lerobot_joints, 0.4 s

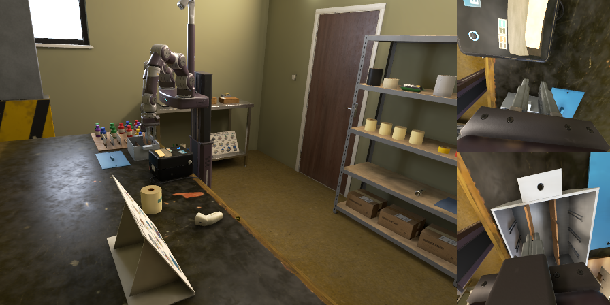R joints -54 65 12 84 1 19 -36, 313 158 980, -1 0 -100, 100 -2 -1, 2. L joints 35 37 24 103 -1 16 -125, 358 396 1082, 0 0 -100, 100 -1 0, 22. Torso joints 956. Base. Camera 833 2115 1622, -48 -81 -33, -87 49 5
{"right_j1.pos": -53.7, "right_j2.pos": 65.0, "right_j3.pos": 11.9, "right_j4.pos": 84.2, "right_j5.pos": 1.1, "right_j6.pos": 18.9, "right_j7.pos": -36.1, "right_grip.pos": 2, "left_j1.pos": 34.6, "left_j2.pos": 36.7, "left_j3.pos": 23.6, "left_j4.pos": 103.2, "left_j5.pos": -0.8, "left_j6.pos": 16.4, "left_j7.pos": -124.6, "left_grip.pos": 24, "t1.pos": 956.5, "forward.pos": 0.0, "left.pos": 0.0, "turn_left.pos": 0.0}

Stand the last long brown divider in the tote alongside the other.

{"right_j1.pos": -53.8, "right_j2.pos": 71.2, "right_j3.pos": 12.2, "right_j4.pos": 79.2, "right_j5.pos": 1.4, "right_j6.pos": 17.1, "right_j7.pos": -36.3, "right_grip.pos": 0, "left_j1.pos": 34.6, "left_j2.pos": 36.7, "left_j3.pos": 23.6, "left_j4.pos": 103.2, "left_j5.pos": -0.7, "left_j6.pos": 16.4, "left_j7.pos": -124.6, "left_grip.pos": 24, "t1.pos": 956.5, "forward.pos": 0.0, "left.pos": 0.0, "turn_left.pos": 0.0}
